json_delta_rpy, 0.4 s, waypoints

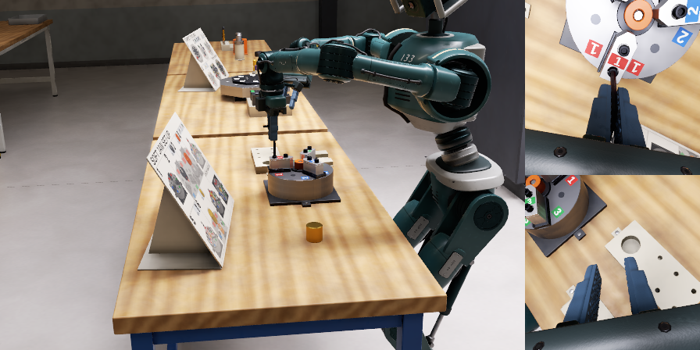R 402 -302 198, 31 55 -77, 86 -50 -1, 26. L 478 -20 176, 0 0 -100, -20 98 0, 6. Base. Camera 671 1836 692, -8 -94 -32, -100 9 -2

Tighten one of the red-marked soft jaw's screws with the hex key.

{"right": {"position": {"x": 0.0, "y": 0.0, "z": 0.5}}, "left": {"position": {"x": -0.8, "y": -1.1, "z": 0.0}, "rotation": {"roll": 0.5, "pitch": 0.1, "yaw": -18.9}, "grip": 0.00}, "base": {"forward": -0.1, "left": 0.1, "turn_left": 0.0}}
